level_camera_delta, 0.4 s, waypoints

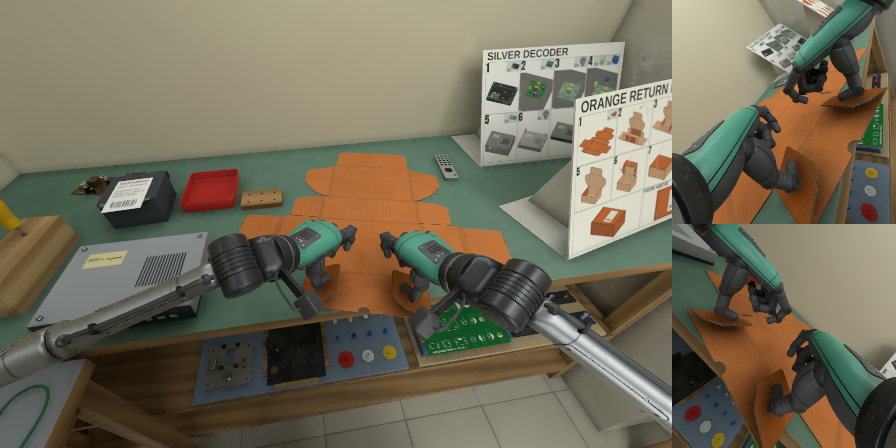R 100 424 323, -18 93 33, -44 -37 82, 32, tips 19 14 107, 16 78 108, 6 44 75, -10 40 66, -21 39 60. L -4 419 341, 26 93 28, -61 38 -70, 32, tips 19 -14 107, 16 -78 108, 6 -43 74, -10 -40 66, -22 -40 60. Base. Head 7 34. Camera 455, -1 68 73, 100 2 0

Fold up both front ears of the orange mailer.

R499520502499510498501t496499499i500500499m500499500r500500501l501500500 L501520502499489502499t496500499i500500499m500500501r499500500l500500500 B500500500 E500500
